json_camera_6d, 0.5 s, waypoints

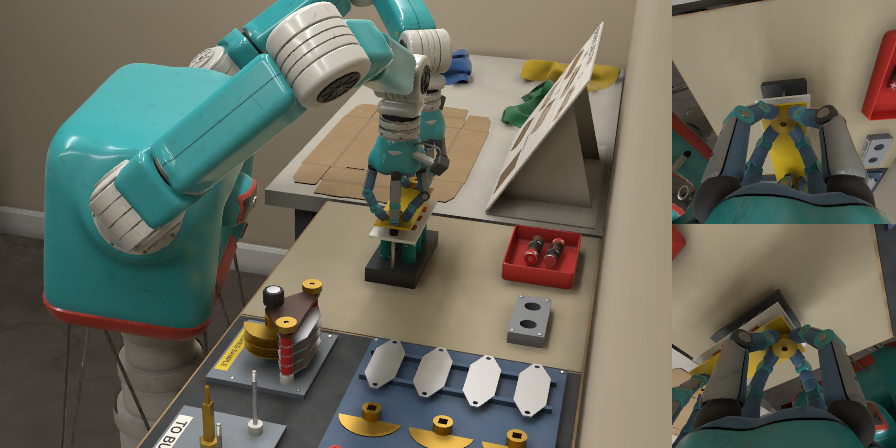R 89 -16 1478, -2 90 43, -100 -6 8, 19, tips 0 -16 123, 17 0 123, 0 17 123, -16 0 123. L 131 -72 1594, -2 90 44, 93 -14 33, 19, tips 0 16 123, 17 0 123, 0 -17 122, -16 0 123. Base. Camera 1536, 1 -90 -43
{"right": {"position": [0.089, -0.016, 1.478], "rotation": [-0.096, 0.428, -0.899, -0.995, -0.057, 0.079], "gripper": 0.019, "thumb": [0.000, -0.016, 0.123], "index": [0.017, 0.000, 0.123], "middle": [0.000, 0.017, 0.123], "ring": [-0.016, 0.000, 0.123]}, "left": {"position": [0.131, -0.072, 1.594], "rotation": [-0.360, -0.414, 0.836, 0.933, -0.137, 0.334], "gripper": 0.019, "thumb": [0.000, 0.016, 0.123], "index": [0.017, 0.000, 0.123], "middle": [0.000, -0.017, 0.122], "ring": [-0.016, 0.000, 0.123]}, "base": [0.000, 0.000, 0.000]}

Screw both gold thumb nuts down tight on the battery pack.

{"right": {"position": [0.088, -0.016, 1.476], "rotation": [-0.960, 0.105, -0.260, -0.280, -0.415, 0.865], "gripper": 0.004, "thumb": [0.000, -0.005, 0.118], "index": [0.002, 0.000, 0.116], "middle": [0.000, 0.001, 0.115], "ring": [-0.002, 0.000, 0.116]}, "left": {"position": [0.130, -0.072, 1.593], "rotation": [0.732, -0.285, 0.619, 0.681, 0.326, -0.655], "gripper": 0.005, "thumb": [0.000, 0.002, 0.116], "index": [-0.003, 0.000, 0.112], "middle": [0.000, 0.000, 0.114], "ring": [0.002, 0.000, 0.113]}, "base": [0.000, 0.000, 0.000]}
